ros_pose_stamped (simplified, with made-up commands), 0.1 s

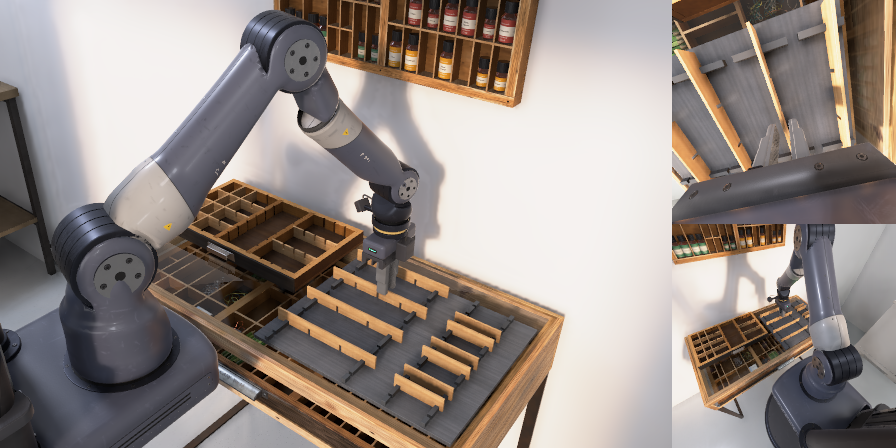R 538 -157 47, 0 0 -100, 100 -1 0, 17. Base. Camera -343 -670 780, 70 50 -51, 60 -80 3
pose: {position: {x: 0.5377, y: -0.1571, z: 0.0468}, orientation: {x: 0.710, y: 0.704, z: 0.000, w: 0.003}}
gripper: {position: 0.0171}
base: {forward: 0.0000, left: 0.0000, turn_left: 0.000}

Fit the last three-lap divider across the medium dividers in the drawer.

pose: {position: {x: 0.5381, y: -0.1557, z: 0.0320}, orientation: {x: 0.709, y: 0.705, z: 0.000, w: 0.004}}
base: {forward: 0.0000, left: -0.0001, turn_left: 0.000}
